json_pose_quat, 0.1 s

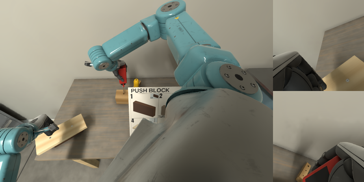R 428 -394 218, -1 -9 -100, 14 -99 9, 27, tips -13 24 118, 22 60 124, 7 72 126. L 510 -13 131, -4 -13 -99, -95 31 0, 0, tips 21 -44 80, 18 -46 124, 6 -44 75. Base. Head -55 49. Camera 91 -64 627, 37 -54 -76, -82 -57 0
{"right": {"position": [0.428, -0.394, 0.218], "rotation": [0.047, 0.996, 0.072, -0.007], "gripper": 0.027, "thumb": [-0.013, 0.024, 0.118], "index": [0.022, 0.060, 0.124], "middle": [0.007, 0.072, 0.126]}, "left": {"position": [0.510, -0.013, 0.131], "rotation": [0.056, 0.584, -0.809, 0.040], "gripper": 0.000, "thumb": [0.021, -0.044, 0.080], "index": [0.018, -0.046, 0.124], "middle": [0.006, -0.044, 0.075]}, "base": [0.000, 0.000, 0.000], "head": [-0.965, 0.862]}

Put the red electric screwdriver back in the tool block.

{"right": {"position": [0.428, -0.394, 0.212], "rotation": [0.046, 0.996, 0.071, -0.007], "gripper": 0.012, "thumb": [0.009, 0.070, 0.102], "index": [0.020, 0.036, 0.111], "middle": [0.005, 0.053, 0.119]}, "left": {"index": [0.017, -0.048, 0.125], "middle": [0.006, -0.044, 0.074]}}
